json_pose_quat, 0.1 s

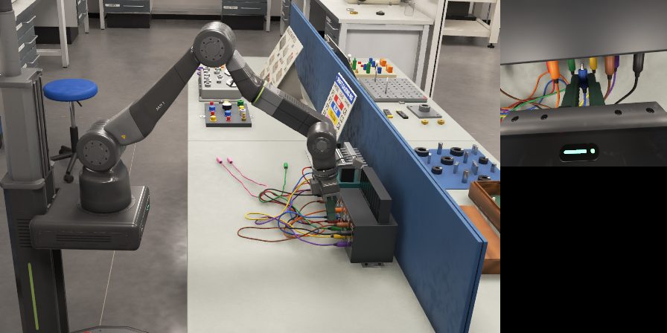R 698 -122 949, 20 1 -98, 7 -100 0, 13. Base. Camera 421 -1662 1786, 3 91 -41, 100 -2 3
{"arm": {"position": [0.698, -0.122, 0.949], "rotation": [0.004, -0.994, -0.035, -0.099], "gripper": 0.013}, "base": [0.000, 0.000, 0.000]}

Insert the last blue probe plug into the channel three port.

{"arm": {"position": [0.699, -0.122, 0.946], "rotation": [0.003, -0.994, -0.035, -0.102], "gripper": 0.000}}
